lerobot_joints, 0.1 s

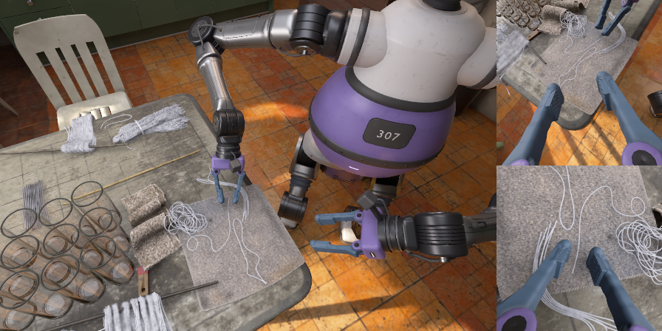R joints -40 68 14 130 -137 44 24, 384 -377 47, 59 17 -79, 27 -96 0, 22. L joints 52 7 -53 88 77 -66 146, 480 -133 176, -3 -82 -57, -100 3 0, 45. Torso joints 143. Camera 758 -228 725, -59 -15 -80, -27 96 2
{"right_j1.pos": -40.5, "right_j2.pos": 67.9, "right_j3.pos": 13.5, "right_j4.pos": 130.3, "right_j5.pos": -136.7, "right_j6.pos": 44.3, "right_j7.pos": 24.1, "right_grip.pos": 22, "left_j1.pos": 51.7, "left_j2.pos": 7.4, "left_j3.pos": -53.0, "left_j4.pos": 87.9, "left_j5.pos": 76.6, "left_j6.pos": -65.7, "left_j7.pos": 146.1, "left_grip.pos": 45, "t1.pos": 142.9}

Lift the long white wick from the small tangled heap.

{"right_j1.pos": -40.8, "right_j2.pos": 67.7, "right_j3.pos": 13.8, "right_j4.pos": 130.3, "right_j5.pos": -136.6, "right_j6.pos": 44.2, "right_j7.pos": 23.9, "right_grip.pos": 9, "left_j1.pos": 51.6, "left_j2.pos": 7.5, "left_j3.pos": -53.0, "left_j4.pos": 87.9, "left_j5.pos": 76.7, "left_j6.pos": -65.7, "left_j7.pos": 146.0, "left_grip.pos": 45, "t1.pos": 142.9}
